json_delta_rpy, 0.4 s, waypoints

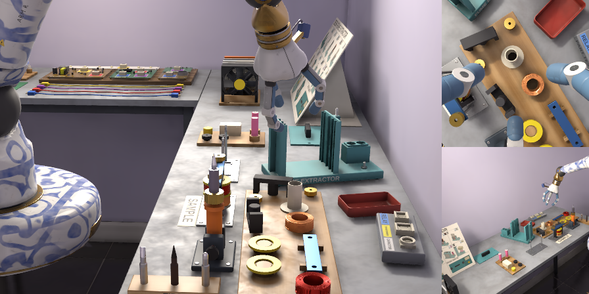R 578 121 226, 18 38 -91, 54 -81 -23, 66, tips 0 -41 147, 36 21 147, -36 20 147. Camera 607 -996 525, -13 94 -31, 99 14 0

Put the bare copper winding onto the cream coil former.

{"arm": {"position": {"x": -4.4, "y": -50.4, "z": -14.2}, "rotation": {"roll": -18.0, "pitch": 13.6, "yaw": -28.0}, "grip": 0.46, "thumb": {"thumb_x": 0.0, "thumb_y": -0.2, "thumb_z": 0.0}, "index": {"index_x": -0.5, "index_y": 0.1, "index_z": 0.3}, "middle": {"middle_x": 0.5, "middle_y": -0.3, "middle_z": 0.3}}}
